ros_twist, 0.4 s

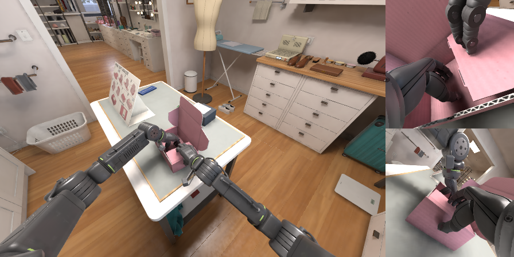R 518 51 874, 43 27 -86, 72 47 50, 54, tips 12 7 105, 17 73 105, 3 74 105, -10 72 102, -23 74 92. L 609 106 824, -1 1 -100, -68 74 2, 41, tips 13 -12 105, 18 -66 105, 3 -66 105, -11 -67 102, -23 -68 92. Base. Head 0 43. Camera 135 0 1403, 74 0 -68, 0 -100 0

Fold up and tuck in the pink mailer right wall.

right_twist: {linear: {x: -0.001, y: -0.001, z: -0.011}, angular: {x: 0.00, y: 0.00, z: 0.00}}
right_gripper: {position: 0.053}
right_thumb: {thumb_x: 0.000, thumb_y: 0.000, thumb_z: 0.000}
right_index: {index_x: 0.000, index_y: 0.000, index_z: 0.000}
right_middle: {middle_x: 0.002, middle_y: -0.003, middle_z: 0.002}
right_ring: {ring_x: 0.000, ring_y: 0.000, ring_z: 0.000}
right_little: {little_x: 0.000, little_y: 0.000, little_z: 0.000}
left_twist: {linear: {x: 0.000, y: 0.000, z: 0.000}, angular: {x: 0.00, y: 0.00, z: 0.00}}
left_gripper: {position: 0.042}
left_thumb: {thumb_x: 0.000, thumb_y: 0.000, thumb_z: 0.000}
left_index: {index_x: 0.000, index_y: 0.000, index_z: 0.000}
left_middle: {middle_x: 0.000, middle_y: 0.000, middle_z: 0.000}
left_ring: {ring_x: 0.000, ring_y: 0.000, ring_z: 0.000}
left_little: {little_x: 0.000, little_y: 0.000, little_z: 0.000}
cmd_vel: {linear: {x: 0.000, y: 0.000}, angular: {z: 0.000}}
head: {pan: 0.00, tilt: 0.00}
